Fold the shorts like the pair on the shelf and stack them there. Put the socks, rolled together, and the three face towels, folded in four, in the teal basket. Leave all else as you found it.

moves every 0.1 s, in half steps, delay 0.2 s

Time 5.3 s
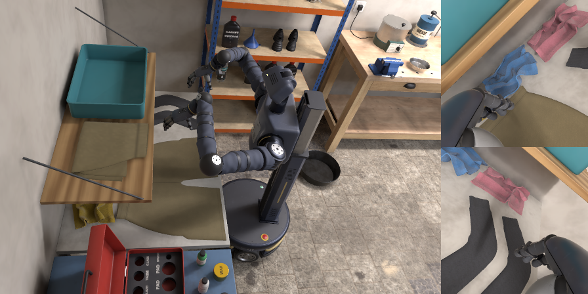C548 R509802630500600500400500503096t515488623i521606624m504606625r487607622l472604602e566786695 L487800547500600500600500497096t515512623i521394624m504394625r487393622l472396602e524770468

hold
L503494495
L508486486
L517468471500502502500
L526448453501502504500
L530436442501502504500
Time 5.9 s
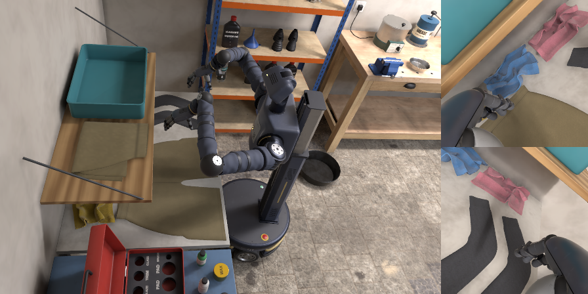C548 R508802630500600500400500503096t515488623i521606624m504606625r487607622l472604602e566786695 L488797544500600500600500497096t515512623i521394624m504394625r487393622l472396602e526770466

L532434439499504504500
L528434440499504504500
L526436439500504502500
L521438437500504502500
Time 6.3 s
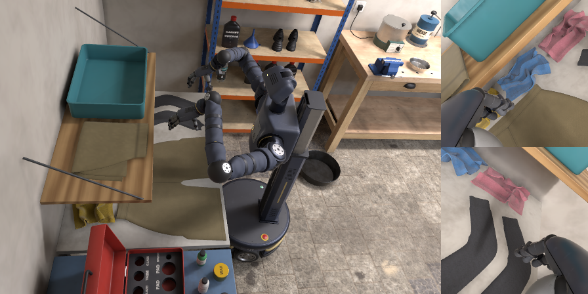C548 R509802630500600500400500503096t515488623i521606624m504606625r487607622l472604602e566786695 L495783531496600500600504495096t515512623i521394624m504394625r487393622l472396602e534766456

L517438436500504502500e542488464
L513438437500506502500
L511436437500506502500
L505438438498506502500
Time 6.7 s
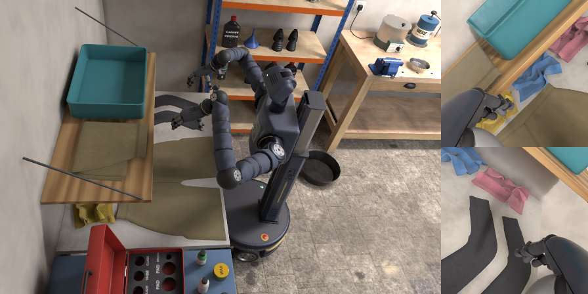C548 R509802630500600500400500503096t515488623i521606624m504606625r487607622l472604602e566786695 L499769518494600501599506491096t515512623i521394624m504394625r487393622l472396602e543764448

L501438437498506502500e535486479
L498440435500506502500e539482479
L498438433500506502500e532486484
L496440434500508502500
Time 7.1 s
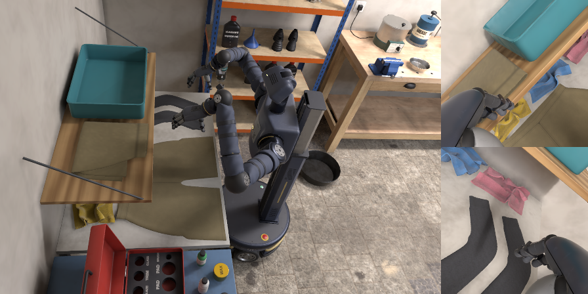C548 R508802630500600500400500503096t515488623i521606624m504606625r487607622l472604602e566786695 L499756504493600501599507486096t515512623i521394624m504394625r487393622l472396602e550762444

L496442434500508502500
L494442434500508502500
L496440434498508502500e522476498
L494440432498510502500e523470502
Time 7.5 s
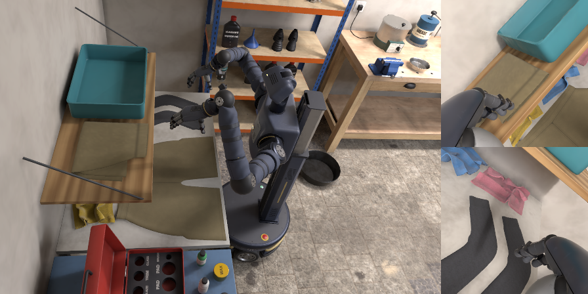C548 R508802630500600500400500503096t515488623i521606624m504606625r487607622l472604602e566786695 L498743490492600502598509481096t515512623i521394624m504394625r487393622l472396602e554760442

L493440430500510502500
L490444431500510502500e509468515
L486444431500512502500e510460521
L485442429498512502500e503454530
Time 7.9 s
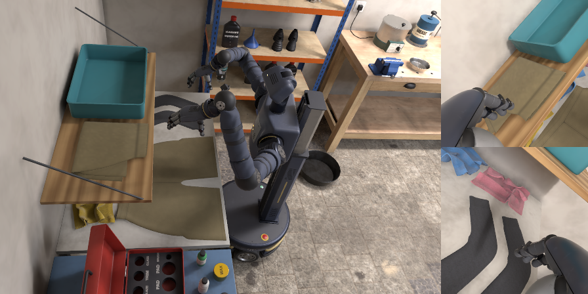C548 R509802630500600500400500503096t515488623i521606624m504606625r487607622l472604602e566786695 L497731475491600503596510473096t515512623i521394624m504394625r487393622l472396602e557753444

L485442429498512500500
L487454441498510500500
L489470461500506500500
L492484479
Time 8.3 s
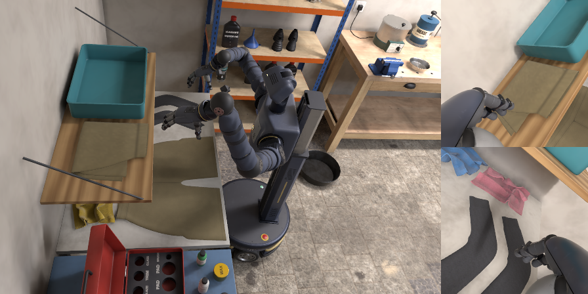C548 R509802630500600500400500503096t515488623i521606624m504606625r487607622l472604602e566786695 L494719461491599504593510465096t515512623i521394624m504394625r487393622l472396602e556742453

hold
L500498498498500500500
hold
L500500500
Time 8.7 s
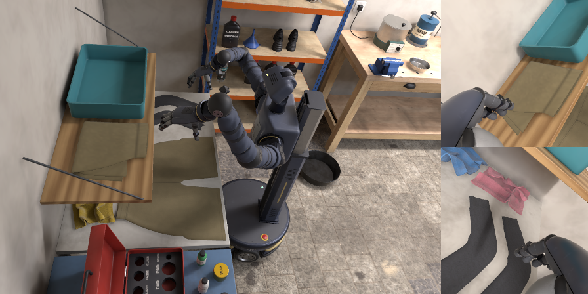C548 R509802630500600500400500503096t515488623i521606624m504606625r487607622l472604602e566786695 L493717458491599504593510464096t515512623i521394624m504394625r487393622l472396602e556739456

hold
B500500504
B500500513
B500500526
L502500498 B500500539
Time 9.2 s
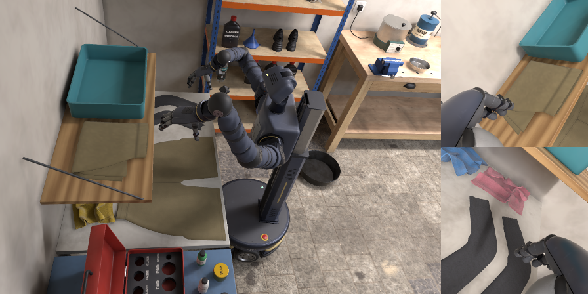C548 R508802629500600500400500502096t515488623i521606624m504606625r487607622l472604602e564786695 L494717457491600504593510464096t515512623i521394624m504394625r487393622l472396602e558739456

R499498496 L503500495 B500500551
L503500495 B500500560
B500500568
R502500498 B500500573
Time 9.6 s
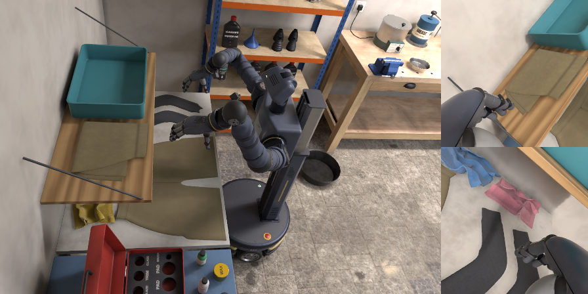C548 R500802615500600500401500490096t515488623i521606624m504606625r487607622l472604602e546786686 L508717443490600502597510476096t515512623i521394624m504394625r487393622l472396602e573739449

L502500500 B500500576
B500500577
R500500500 B500500576
B500500572
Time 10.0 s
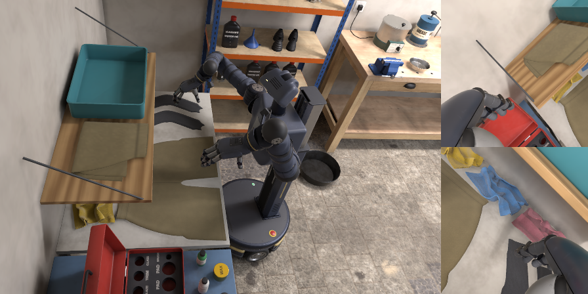C548 R492802589500600500405500468096t515488623i521606624m504606625r487607622l472604602e520786668 L536717423490599500599510498096t515512623i521394624m504394625r487393622l472396602e600739443

B500500566
B500500558
B500500548
R500500502 B500500537
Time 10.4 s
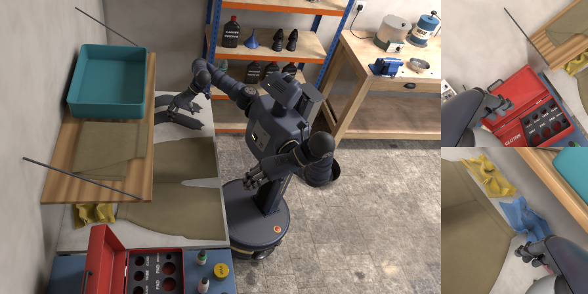C548 R489802563500600500414500449096t515488623i521606624m504606625r487607622l472604602e500786647 L567717410490599498598510519096t515512623i521394624m504394625r487393622l472396602e624739442

L496500503 B500500524
R499500504 B500500511
hold
L496498503
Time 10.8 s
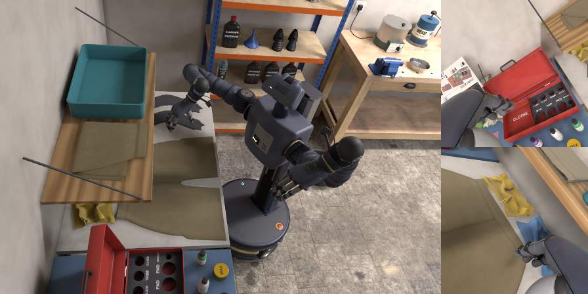C548 R489802551500600500419500441096t515488623i521606624m504606625r487607622l472604602e494786638 L583717406490599497595510528096t515512623i521394624m504394625r487393622l472396602e633739443

hold
hold
hold
R500504500500498502500t500506501i500494501m500493500r500493500l500495503 L496506509500502500500t500494501i500506501m500507500r500507500l500505503
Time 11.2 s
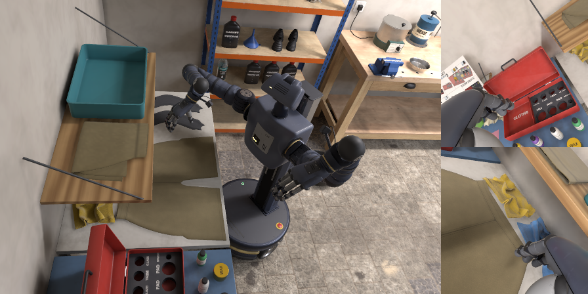C548 R489802551500600500419500441096t515488623i521606624m504606625r487607622l472604602e494786639 L582717406490599497595510528096t515512623i521394624m504394625r487393622l472396602e633739444

R496510501499496504500t500512501i500488501m500488500r500488500l500491505 L488516523500504498500t500489501i500512501m500512500r500512500l500509505
R494520501500494510500t500512501i500487501m500488500r500488500 L477532541501508496500t500488501i500512501m500512500r500512500
R492528501500492512500t500513500i500488500m500488500r500488500l501490504 L469544556501510496500t500487500i500512500m500512500r500512500l501510504e523540471
R490532500501492514500t500512500i500489500m500488500r500488500l501490503 L465550563501512496500t500488500i500511500m500512500r500512500l501510503e528536477
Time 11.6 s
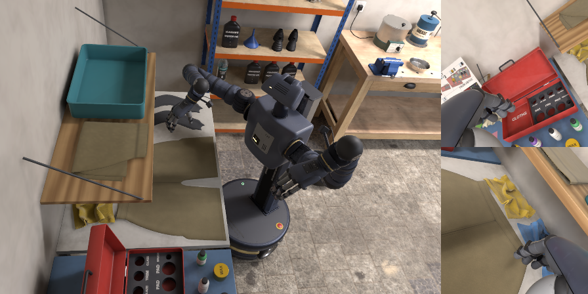C548 R489803552498600500420498440086t515496624i521596626m504598625r488598622l472598606e495787640 L580719410491600497596509526086t515504624i521404626m504402625r488402622l472402606e635743440

R488532500499492514500t500512500i500489500m500488500r500488500l500491502 L465552565501512496500t500488500i500511500m500512500r500512500l500509502
R488530502499490514500t500505500i500499500m500499500r500494500 L465550567503512495500t500495500i500501500m500501500r500506500
R488528502501492514500t501518498i500492499m500496499r500495500l500495500 L465550567503514495500t501482498i500508499m500504499r500505500l500505500
R488528500500492512500t500499500i500499500m500499500l500496500 L465550567501514496500t499500500i500501500m500501500l500504500
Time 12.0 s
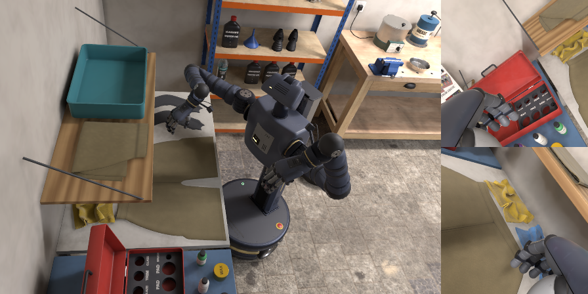C548 R486810552487599499425490435058t515511624i521583626m504583625r488583622l472586609e498790645 L573730423495600498598506518058t515490624i521417626m504417625r488416622l472414609e639751435

R488528500500492512500t501514498i500490499m500493499 L467552565501514496500t501485498i500510499m500507499
R488528500500492512500t499495500i500500501m500497500 L469550566501514496500t499505500i500501500m500503500e501516492
R486526501500492512500t500497500 L469550566502514498500t500503500e499514492
R486524501500492510500i500503500 L470550568502514498500m500500501e497514492
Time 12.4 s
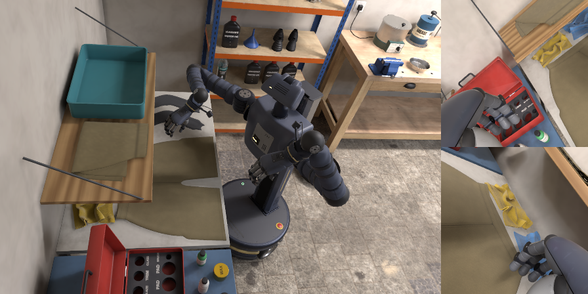C548 R483816552478598499431483430044t516520624i521577625m504580625r488580622l472582609e501792648 L566741437498600499600502508043t515480624i521423625m504420625r488420622l472418609e639756433

R486522501500492510500 L470552568502516498500
R486522501499492508500 L471552566502516500500i500499500
R486520501499492508500 L471550566502516500500
R484520501499494508500 L474550568500516500500
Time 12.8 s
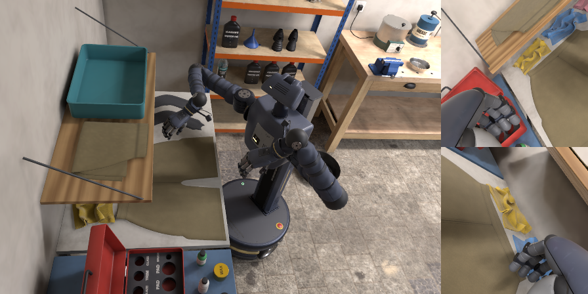C548 R480821552471596497436478426050t515515624i521579625m504580625r488580622l472582609e503793651 L559752452500600500600500496049t515485624i521421625m504420625r488420622l472418609e637759431

R484520501501494508500 L474550570500516500500
R484518499501494508500 L474550570500518502500
R484518499501492508500 L472550568502520502500
R483518497501492508500 L474552568502520500500
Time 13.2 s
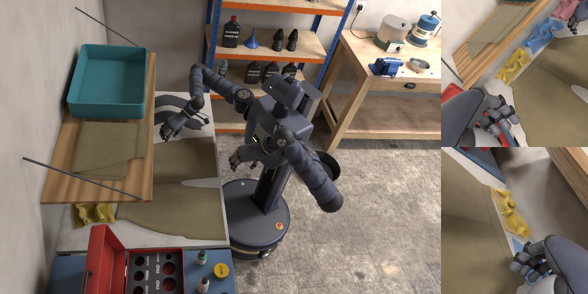C548 R476825552465594496441475423050t515514624i521579625m504580625r488580622l472582609e505794653 L553763467500600499599500485050t515485624i521421625m504420626r488420622l472418609e633761430

R481516497501494508500 L476552569500518500500
R481516497501494506500 L476550569500520500500
R481516497503494506500 L476550569500520500500
R481516495503494506500 L476552569500520500500
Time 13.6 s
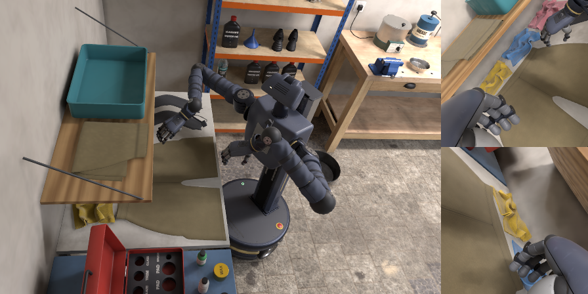C548 R472829551460592495447473420050t515514624i521579625m504580625r488580622l472582609e506795654 L548774482500600500596500470050t515485624i521421625m504420626r488420622l472418609e625763430

R482514493501494506500 L476552569502520500500e454504506
R481514495501494506500 L476552569502520500500
R479514496503494506500 L478550571500518502500
R479514496503494506500 L480550571500518502500
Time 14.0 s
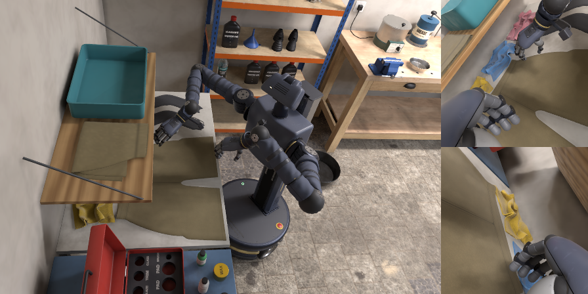C548 R468832550457590495452472417050t515514624i521579625m504580625r488580622l472582609e505796653 L542785496501600500590499456050t515485624i521421625m504420626r488420622l472418609e614764431

R479514496503494504500 L480552571500518500500
R479512496503494504500 L480552571500516500500
R477512496 L480550571500516500500e439506525
R477512494502496502500 L482550570502514500500e442506527
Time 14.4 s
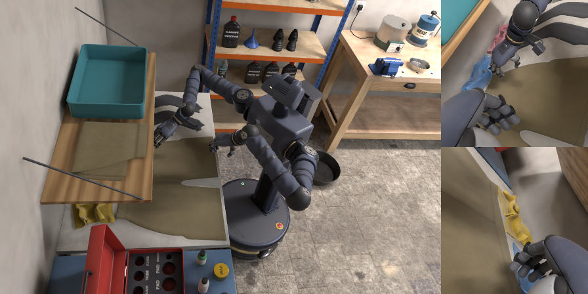C548 R463835549454589495457473414050t515514624i521579625m504580625r488580622l472582609e504797653 L538796512500600499583499445050t515485624i521421625m504420626r488420622l472418609e601766435

R477512494502494502500 L484550570502512502500e443508531
R475510494502494502500 L484552570500512502500
R473512497502496500500 L485552572500514500500
R473512497502496500500 L485550572500512500500
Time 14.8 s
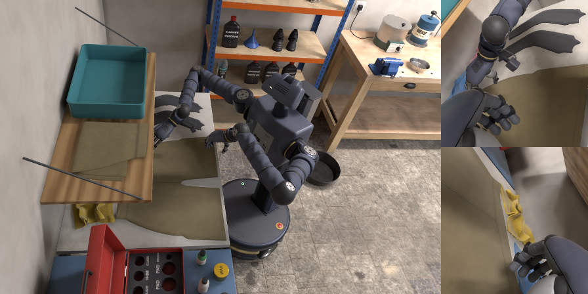C548 R458838548453588495460474412050t515514624i521579625m504580625r488580622l472582609e503798651 L534807527500600500577500436050t515485624i521421625m504420626r488420622l472418609e588768441

R473512495502496500500 L485550572500512500500
R473510495502496502500 L486550572502512502500
R471508495500494502500 L486550572502510502500
R471510495502494500500 L486552572500510502500e449516554
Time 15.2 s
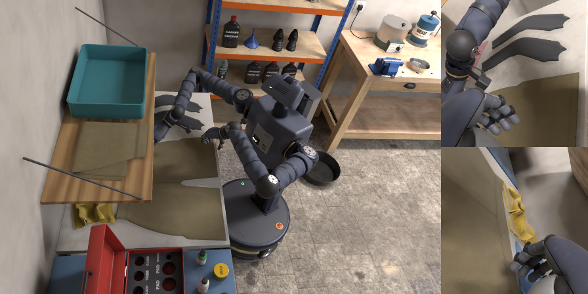C548 R452840547454588495463475411050t515514624i521579625m504580625r488580622l472582609e501799649 L530818543501600500571499429050t515485624i521421625m504420626r488420622l472418609e574772451

R469510495502496500500 L489552573500510500500
R468508494 L489550573500510500500
R468508494502496502500 L488550571500508502500
R468508494 L488550571500508502500
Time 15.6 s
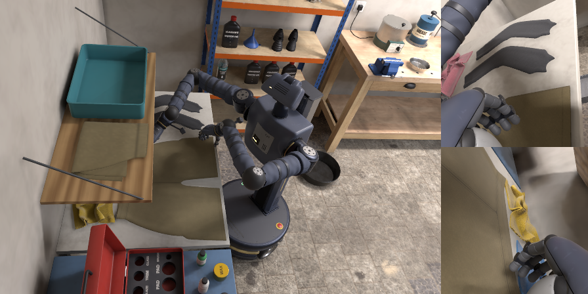C548 R445843546453588494466476409050t515514624i521579625m504580625r488580622l472582609e499800646 L528830558501600500565499424050t515485624i521421625m504420626r488420622l472418609e563777464

R467506496502496500500 L490548569500508500500e464546559
R475506496 L493536554502506500500e474558545
R485504497 L496522533e486554523
L500510512e494528513
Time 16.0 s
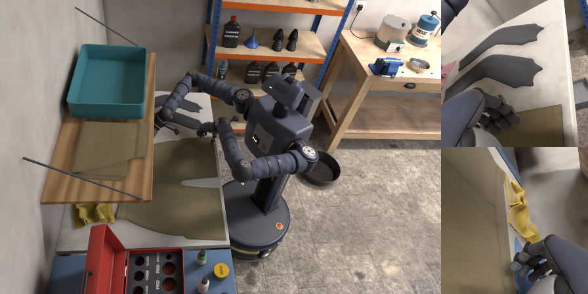C548 R438844545454588494469478408050t515514624i521579625m504580625r488580622l472582609e497800643 L525840573501600499560499420050t515485624i521421625m504420626r488420622l472418609e556786476

Re498494498 Le498510502
L502500500
R498496500500500502500
hold
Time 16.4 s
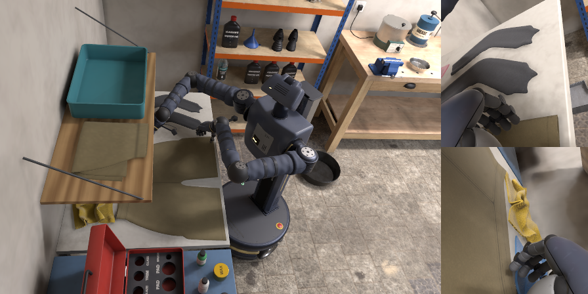C548 R437845544454588494469478408050t515514624i521579625m504580625r488580622l472582609e497799643 L525842576500600500560500420050t515485624i521421625m504420626r488420622l472418609e555790477

hold
hold
R500500498502500498500 L500500500
R496502499503500493500 L500504502
